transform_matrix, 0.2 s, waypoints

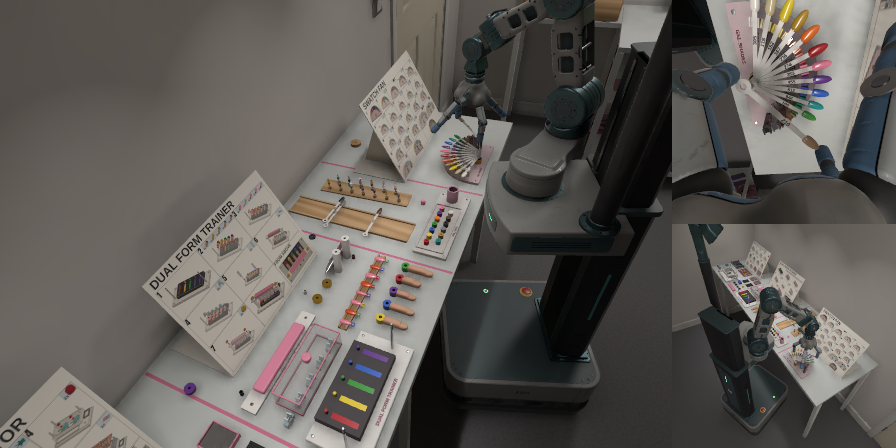R 189 -328 911, 1 0 -100, 36 -93 0, 132, tips 0 -75 157, 122 0 140, 0 76 157, -122 0 140. Base. Camera 405 1003 1721, 15 -72 -68, -99 -11 -10
matrix: 0.934 0.357 0.006 0.189 0.357 -0.934 0.004 -0.328 0.007 -0.002 -1.000 0.911; gripper: 0.132; thumb: 0.000 -0.075 0.157; index: 0.122 0.000 0.140; middle: 0.000 0.076 0.157; ring: -0.122 0.000 0.140
base: 0.000 0.000 0.000

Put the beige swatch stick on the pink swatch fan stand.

matrix: 0.927 0.376 -0.001 0.179 0.376 -0.927 0.000 -0.341 -0.001 0.000 -1.000 0.909; gripper: 0.128; thumb: 0.000 -0.075 0.158; middle: 0.000 0.073 0.158
base: 0.000 0.000 -0.001
